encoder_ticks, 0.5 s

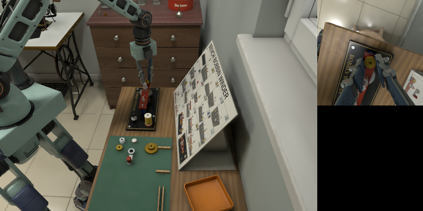R joints -52 40 14 93 -12 48 104, 282 472 877, 0 0 -100, 54 84 0, 24. Torso joints 336. Base. Camera 766 -279 1512, -37 65 -67, 89 46 -4
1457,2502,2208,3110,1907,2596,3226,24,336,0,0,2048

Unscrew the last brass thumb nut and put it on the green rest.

1569,2532,2367,3107,1770,2625,2605,14,336,0,0,2048
